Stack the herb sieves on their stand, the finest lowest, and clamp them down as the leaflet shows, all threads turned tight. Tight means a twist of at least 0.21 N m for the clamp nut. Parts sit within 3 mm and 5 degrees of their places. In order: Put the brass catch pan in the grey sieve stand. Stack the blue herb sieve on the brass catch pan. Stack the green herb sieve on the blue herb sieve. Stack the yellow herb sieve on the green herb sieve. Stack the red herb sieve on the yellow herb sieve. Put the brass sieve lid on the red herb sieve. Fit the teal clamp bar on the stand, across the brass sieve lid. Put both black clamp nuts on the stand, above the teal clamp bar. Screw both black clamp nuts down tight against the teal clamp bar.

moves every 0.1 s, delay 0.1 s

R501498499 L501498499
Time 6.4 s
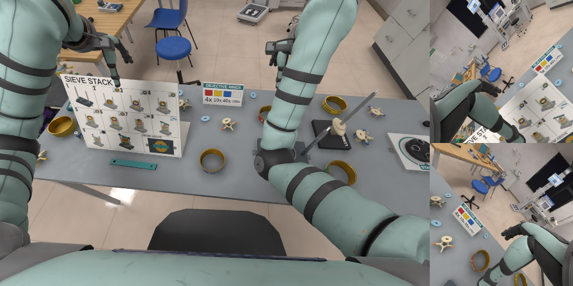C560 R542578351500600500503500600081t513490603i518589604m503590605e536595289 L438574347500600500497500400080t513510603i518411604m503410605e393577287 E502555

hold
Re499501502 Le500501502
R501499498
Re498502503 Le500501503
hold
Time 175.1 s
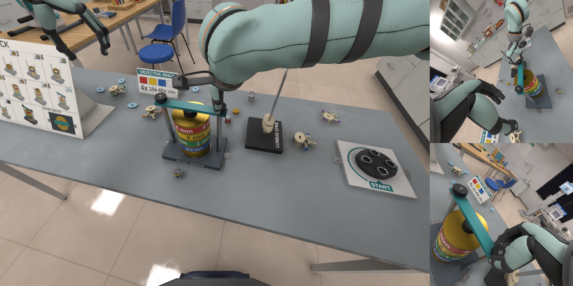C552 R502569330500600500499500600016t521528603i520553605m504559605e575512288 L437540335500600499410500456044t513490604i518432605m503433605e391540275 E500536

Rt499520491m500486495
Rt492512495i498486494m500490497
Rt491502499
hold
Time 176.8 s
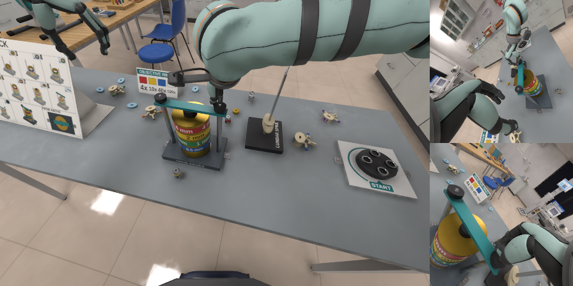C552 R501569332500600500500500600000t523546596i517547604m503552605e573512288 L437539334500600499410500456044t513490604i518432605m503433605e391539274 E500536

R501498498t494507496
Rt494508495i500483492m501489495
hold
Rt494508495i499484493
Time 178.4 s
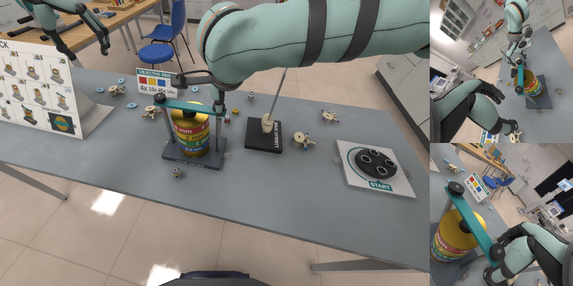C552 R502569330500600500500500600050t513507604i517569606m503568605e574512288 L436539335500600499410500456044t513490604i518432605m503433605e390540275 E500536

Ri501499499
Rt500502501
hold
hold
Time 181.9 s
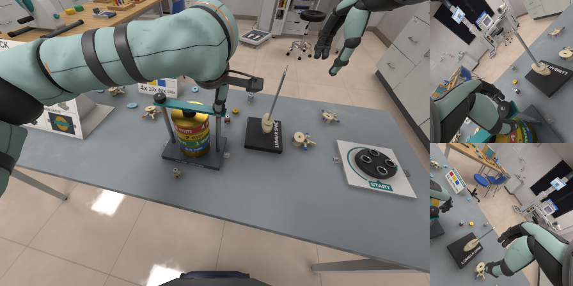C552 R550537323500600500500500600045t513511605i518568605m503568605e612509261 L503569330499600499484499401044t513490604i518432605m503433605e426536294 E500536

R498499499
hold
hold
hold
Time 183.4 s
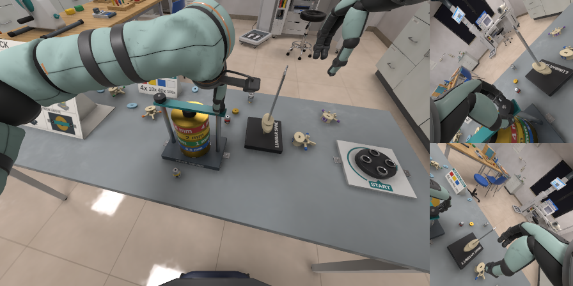C552 R549538323500600500500500600045t513511605i518568605m503568605e612509261 L502569330499600499484499401027t513478604i518437605m503440605e425536294 E500536

Li500503500
Lt501490498i500508499m500505499
Lt502482494i500513497m500508498
Lt502479493i500514497
Li499514497m501508498
hold
Lm501508497
L499498499500501500500
L500498499500508500500
L500498499500516500500
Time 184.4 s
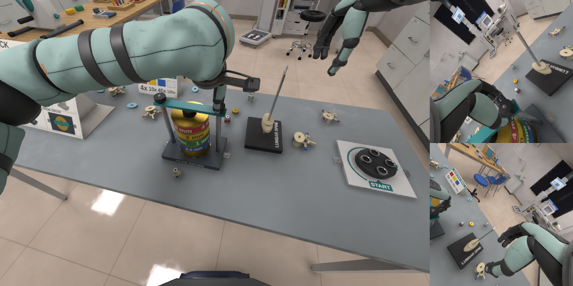C552 R549538323500600500500500600045t513511605i518568605m503568605e612509261 L502569330499600499482499402024t513477604i517439605m504442605e424537294 E500536

L499498499500519499500t501478492i500514497e491522500
L500498499501520499500t500475490i500516495m500509497
L501498498501520500500t499472489i500518495m501509497
L501498498500519500500t497471488i500519494m501509497
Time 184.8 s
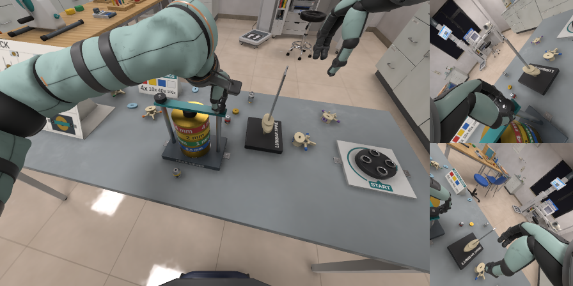C552 R549538324500600500500500600045t513511605i518568605m503568605e612509261 L502569330499600500455500411023t518476604i517439605m502443605e421545294 E500536

L502498498500512500500t495472488
R501498498 L502498498500505500500t493472488
hold
Lt491472488
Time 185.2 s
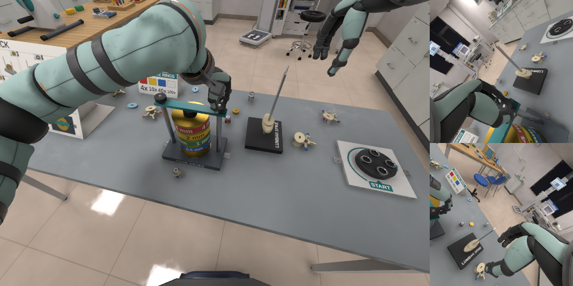C552 R549538323500600500500500600045t513511605i518568605m503568605e612509261 L502569331499600500443500418022t521476604i517439605m502444605e420547294 E500536

hold
Lt490472487
hold
Lt489472487
Lt494479492i500515497m502506498
Lt496493498i500505499m501502499
L502497498t500501500i500499500m500499500
Lt500501500i500499500m500498500
L502497498t499501500i500498500m500498500
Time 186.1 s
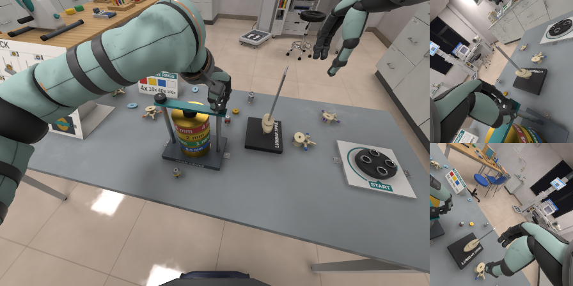C552 R549538323500600500500500600045t513511605i518568605m503568605e612509261 L502569330499600500443500418026t521478604i517437605m501442605e420547294 E500536

L500497498t500501500i500498500m500498500
L499497498t499507500i500494500m500495500
L499497499t496511500i500492500m501490500
L499496499t494509500i500495500m502493500
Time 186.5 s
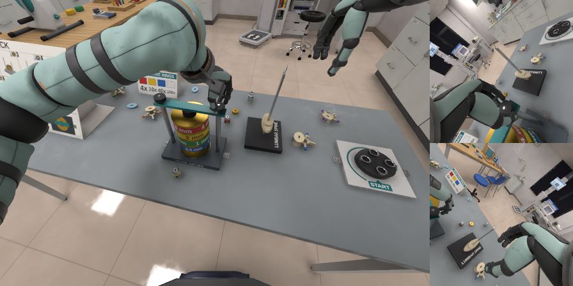C552 R549538324500600500500500600045t513511605i518568605m503568605e612509261 L502568330499600500442500418037t519484604i517432605m502436605e420546294 E500536

L499493499t494505500i500499500
L498488499500499500500t496502500i500503500
L490481498500498500500
L480476498500497500500
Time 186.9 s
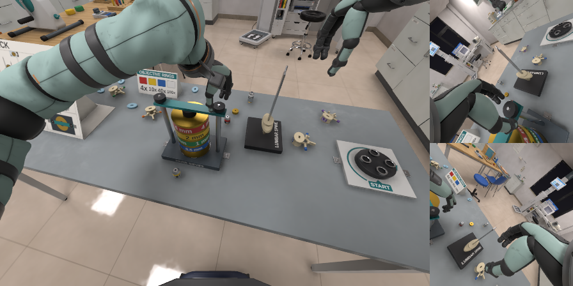C552 R549538324500600500500500600045t513511605i518568605m503568605e612509261 L500563330499600500444500417044t514489604i517432605m503432605e419543293 E500536

L467477497500496500500
L457479497500495499500
L453481498500495499500
L452483498499495500500
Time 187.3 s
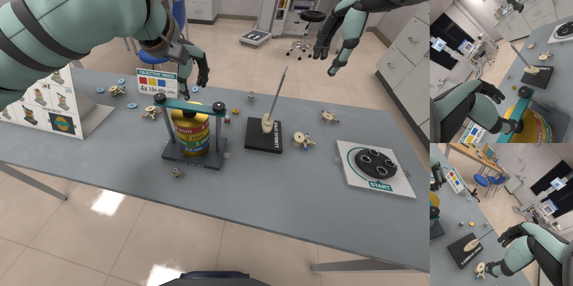C552 R549538324500600500500500600045t513511605i518568605m503568605e612509261 L486555330500600501449501414044t513489604i517433605m503432605e409539289 E500536

L453483498499495501500e471496481
L453482498500495501500
L453483497500495500500
L453483497500495500500
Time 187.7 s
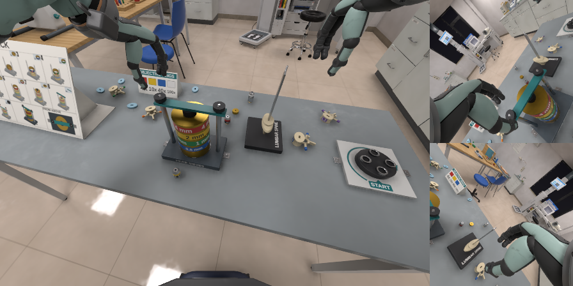C552 R549538324500600500500500600045t513511605i518568605m503568605e612509261 L465548329500600500455500411044t513489604i517433605m503432605e395536279 E500536

L453483497500495500500
L454483498499495500500
L459484498499496501500
L466486498500496501500
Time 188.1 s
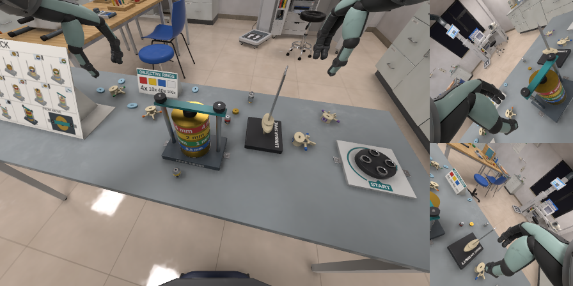C552 R549538324500600500500500600045t513511605i518568605m503568605e612509261 L445541328501600500462500407044t513489604i517433605m503432605e385533268 E500536

L476490498
L485493498500498500500
L493496499
L498498499
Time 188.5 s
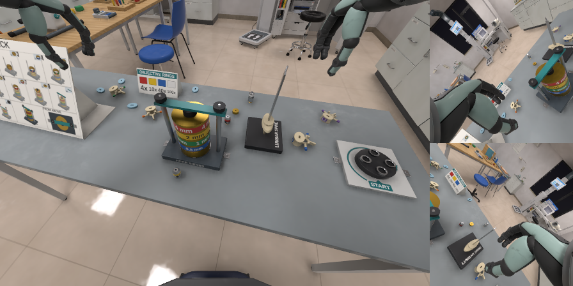C552 R549538324500600500500500600045t513511605i518568605m503568605e612509261 L435538327501600500465500406044t513489604i517433605m503432605e381531261 E500536

hold
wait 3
L501498499
L502498499
hold
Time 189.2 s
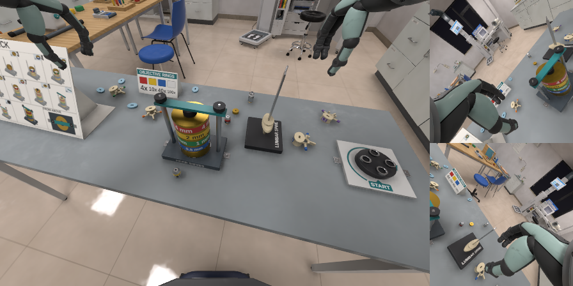C552 R549538324500600500500500600045t513511605i518568605m503568605e612509261 L435538327501600500466500406044t513489604i517433605m503432605e381531261 E500536

hold
hold
hold
hold
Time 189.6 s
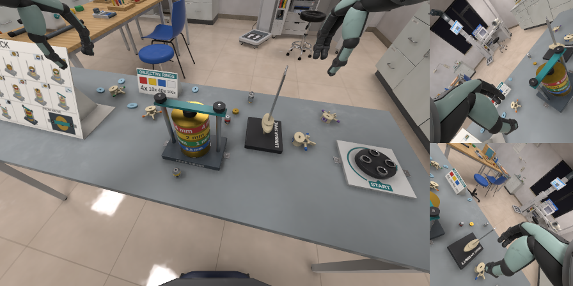C552 R549538324500600500500500600045t513511605i518568605m503568605e612509261 L435538327501600500466500406044t513489604i517433605m503432605e381531261 E500536

hold
hold
hold
hold
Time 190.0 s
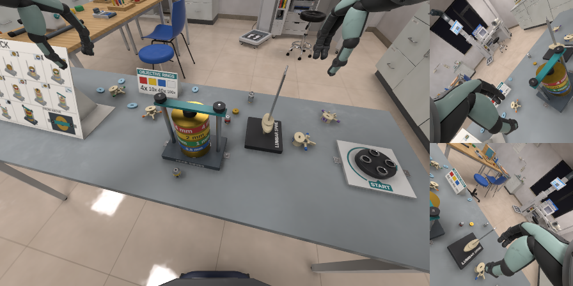C552 R549538324500600500500500600045t513511605i518568605m503568605e612509261 L435538327501600500466500406044t513489604i517433605m503432605e381531261 E500536

done
